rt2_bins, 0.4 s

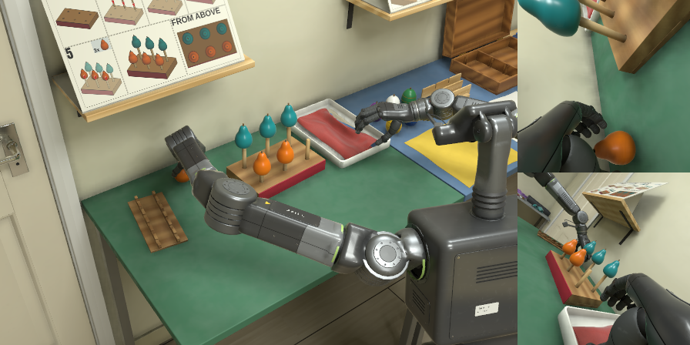R 644 32 95, 15 56 -82, 17 80 58, 62, tips 15 8 124, 21 85 125, 4 85 125, -13 86 121, -27 88 109. L 669 576 49, 35 40 -85, -73 69 3, 62, tips 15 -8 124, 21 -86 125, 4 -85 125, -13 -86 122, -28 -88 109. Base. Camera -673 643 1083, 77 -16 -62, -21 -98 0

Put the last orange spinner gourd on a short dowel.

0 128 128 128 128 128 128 89 128 128 128 128 128 128 128 128 128 128 128 128 128 128 128 127 128 112 129 127 130 89 128 128 128 128 128 128 128 128 128 128 128 128 128 128 128 128 128 128
